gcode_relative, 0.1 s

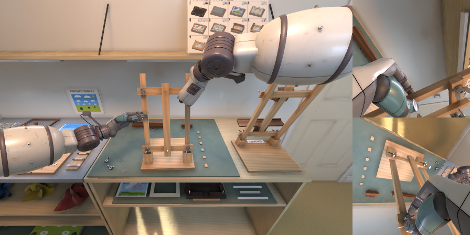R 794 -53 1241, 97 3 -25, -23 57 -79, 4, tips 22 40 153, 24 75 155, 9 54 93. L 800 154 1118, 6 -98 20, -96 0 27, 1, tips 23 -44 153, 26 -74 155, 9 -56 78. Base. Head 0 30. Camera 216 0 1445, 87 0 -50, 0 -100 0

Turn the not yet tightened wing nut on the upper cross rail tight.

T1 G91 G1 X0.5 Y-0.1 Z0.3 A5.5 B0.6 C-1.5 S4.0
T2 G91 G1 X0.0 Y0.0 Z0.0 A0.0 B0.0 C0.0 S0.0
